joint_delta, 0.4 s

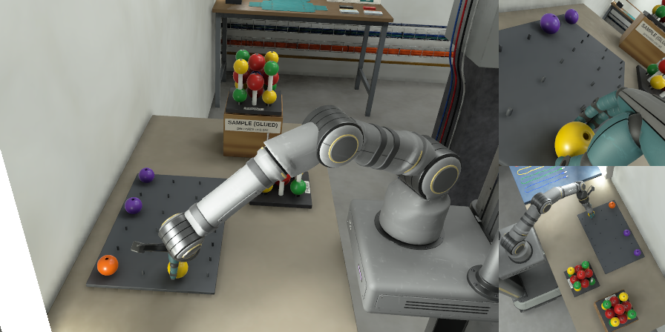R joints -25 59 -3 69 -37 69 140, 562 95 36, 17 -1 -99, -8 -100 0, 37, tips 13 14 105, 18 63 105, 4 64 105. Torso joints 571. Base. Camera 396 811 747, 3 -85 -53, -100 -6 4

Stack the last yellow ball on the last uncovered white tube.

R501428499520508540464485t501516497i499489498m500494499 B500500500
